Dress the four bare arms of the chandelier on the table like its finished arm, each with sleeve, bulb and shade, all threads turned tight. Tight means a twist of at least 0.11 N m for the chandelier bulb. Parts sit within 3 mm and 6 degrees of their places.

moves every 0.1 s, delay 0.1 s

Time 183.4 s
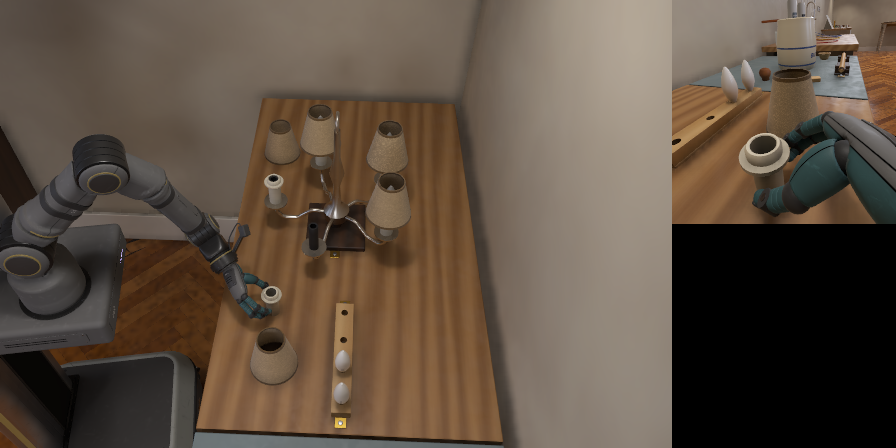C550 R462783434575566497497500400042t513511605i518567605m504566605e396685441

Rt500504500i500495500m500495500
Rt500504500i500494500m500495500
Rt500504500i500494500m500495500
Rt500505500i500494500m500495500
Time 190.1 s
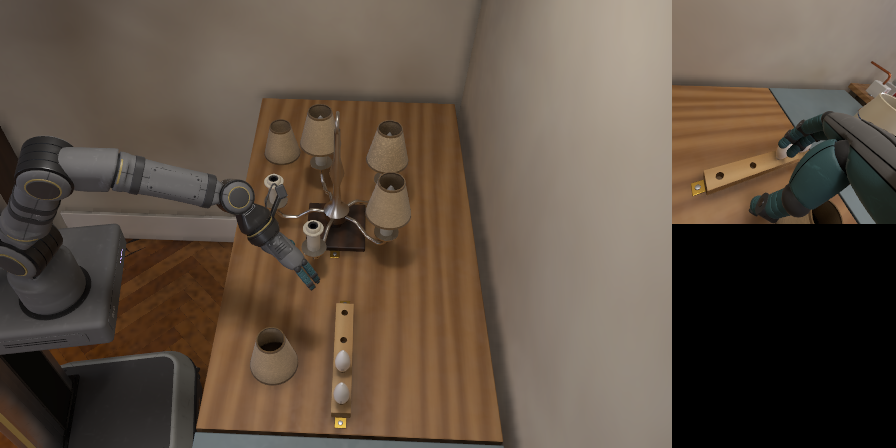C550 R486743424526594520560500420056t512505604i518574605m503573605e381672425

R535522446489483511500
R535527448489483510500
R534530452489482509500
R529531459489484508500
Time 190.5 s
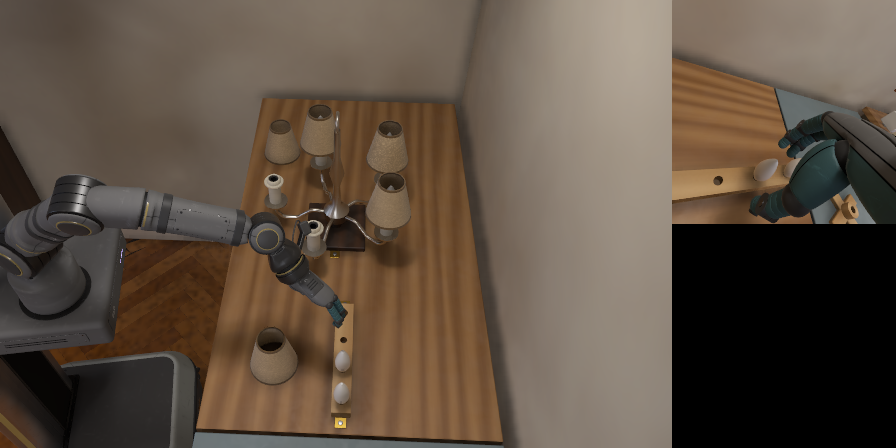C550 R495749407511599513573500431056t512505604i518574605m503574605e393684416

R523528467490486507500
R515521480492490505500
R509514489495493503500
R504508496497496501500
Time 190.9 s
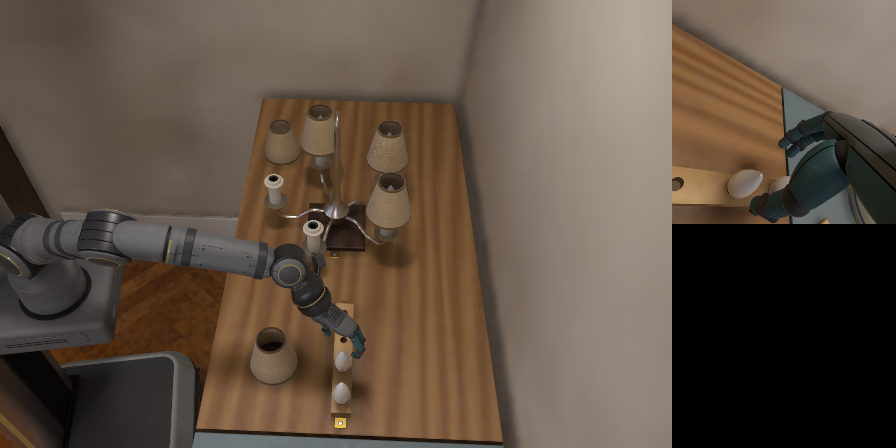C550 R503759395501600503583501445056t512505604i518574605m503574605e402698410

hold
hold
hold
R500499500
hold
